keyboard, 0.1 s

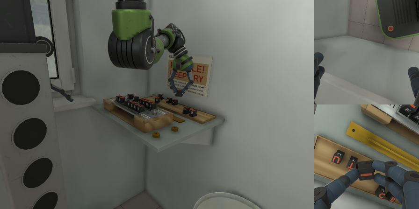R 109 183 792, -4 100 1, -96 -4 28, 20, tips 0 -19 145, 12 17 147, -12 17 146. L -419 257 696, 24 94 25, -65 34 -67, 126, tips 0 75 145, 12 -74 147, -12 -74 147. Base. Camera 309, 1 31 95, 100 -4 0

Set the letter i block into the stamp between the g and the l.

R> a23 w1 q7 x15
